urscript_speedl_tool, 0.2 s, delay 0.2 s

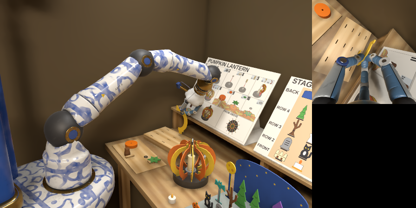R 135 456 1208, -37 82 44, 76 -1 65, 0, tips 0 -8 146, 5 5 146, -5 5 145. Base. Camera 616, 0 33 95, 100 -1 0

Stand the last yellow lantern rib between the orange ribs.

speedl(in_tool([-0.058, -0.189, -0.065, 0.75, -0.04, -1.06]), a=5)
rq_move(197)
set_thumb([0.000, 0.000, 0.000])
set_index([0.000, 0.000, 0.000])
set_middle([0.000, 0.000, 0.000])
set_base([0.000, 0.000, 0.00])
